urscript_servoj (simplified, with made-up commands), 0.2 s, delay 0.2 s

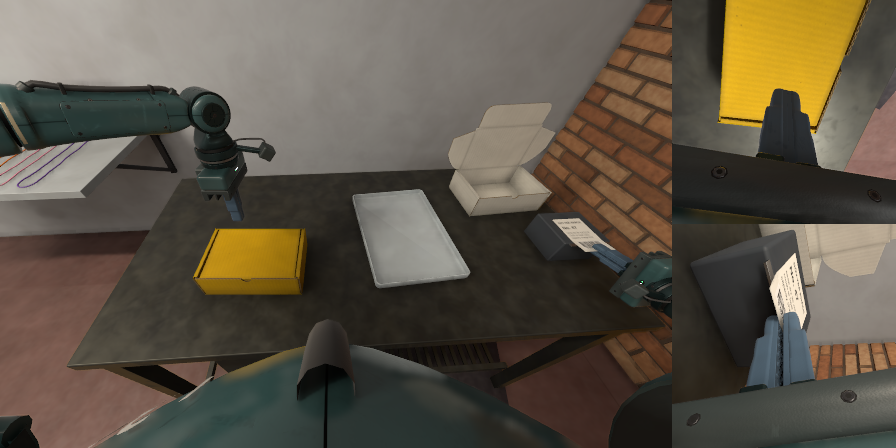R joints -5 38 39 66 104 -49 -169, 454 -636 83, 97 5 -24, 24 1 97, 2. L joints 105 36 -113 87 107 -81 -45, 496 196 183, -11 1 -99, -99 3 11, 0. Torso joints 351. Base. Head -2 46. Camera 110 -2 550, 69 -2 -72, -3 -100 0
right: servoj([-0.0820, 0.6623, 0.6759, 1.1529, 1.8218, -0.8483, -2.9497])
right: rq_move(250)
left: servoj([1.8262, 0.6312, -1.9695, 1.5235, 1.8688, -1.4183, -0.7895])
left: rq_move(255)
set_torso([0.351])
set_base([0.000, 0.000, 0.0000])
set_head([-0.0279, 0.8053])

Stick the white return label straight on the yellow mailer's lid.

right: servoj([-0.0806, 0.6619, 0.6764, 1.1509, 1.8226, -0.8491, -2.9513])
right: rq_move(255)
set_base([0.000, 0.000, 0.0001])
